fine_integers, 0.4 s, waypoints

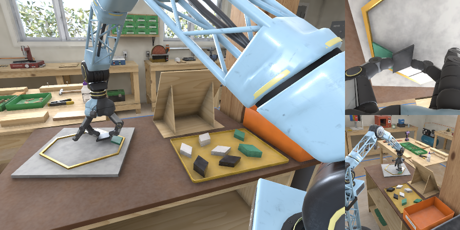R 784 -292 926, 1 0 -100, 88 47 1, 38, tips 0 -33 158, 30 111 168, 0 29 160, -30 110 168. Base. Camera 197 210 1329, 41 -82 -39, -89 -45 1
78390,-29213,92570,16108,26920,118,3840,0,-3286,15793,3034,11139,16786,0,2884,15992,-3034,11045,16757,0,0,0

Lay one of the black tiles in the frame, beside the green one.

78335,-29151,91426,16111,26907,132,2343,0,-3113,15697,3034,11667,16349,0,2653,15894,-3034,11051,16751,35,-1,-1
